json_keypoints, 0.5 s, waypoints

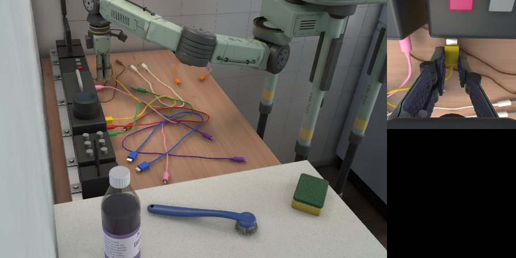R 755 -149 60, -1 1 -100, 1 -100 -1, 17. Base. Camera 931 1130 714, -31 -77 -56, -94 33 7
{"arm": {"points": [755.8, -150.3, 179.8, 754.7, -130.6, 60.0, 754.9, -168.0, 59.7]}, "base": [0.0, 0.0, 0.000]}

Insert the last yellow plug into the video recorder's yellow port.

{"arm": {"points": [757.7, -151.0, 177.8, 757.1, -140.3, 57.9, 757.1, -160.6, 57.8]}, "base": [0.3, -0.4, 0.000]}
